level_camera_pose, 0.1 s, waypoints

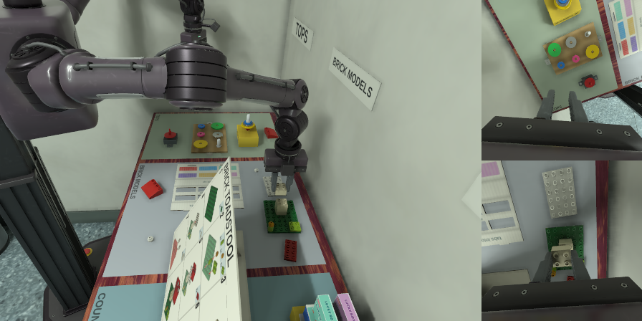R 139 543 613, 0 100 0, 100 0 4, 30. L -161 353 1092, 0 100 0, -39 0 -92, 25. Base. Camera 642, 2 59 80, 100 -4 0
R535636403500600500600500504030 L460588523500600500461500408025 B500500500

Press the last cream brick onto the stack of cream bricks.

R538641400500600500600500504000
